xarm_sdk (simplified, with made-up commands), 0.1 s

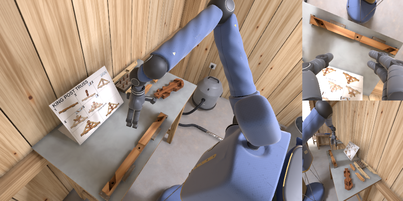R 539 93 276, 0 1 -100, -41 91 1, 93, tips 0 -64 177, 15 52 178, -15 52 178. Base. Camera 192 523 1024, 36 -56 -74, -78 -62 10
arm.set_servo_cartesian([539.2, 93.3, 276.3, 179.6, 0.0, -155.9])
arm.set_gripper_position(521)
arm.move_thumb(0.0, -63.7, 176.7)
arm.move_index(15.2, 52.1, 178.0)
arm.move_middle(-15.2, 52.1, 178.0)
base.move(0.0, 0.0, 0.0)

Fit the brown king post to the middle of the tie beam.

arm.set_servo_cartesian([551.5, 31.4, 255.3, 180.0, 0.1, -149.4])
arm.set_gripper_position(418)
arm.move_thumb(0.0, -54.7, 176.7)
arm.move_index(15.2, 40.1, 178.0)
arm.move_middle(-15.2, 40.1, 178.0)
base.move(0.0, 0.1, 0.0)
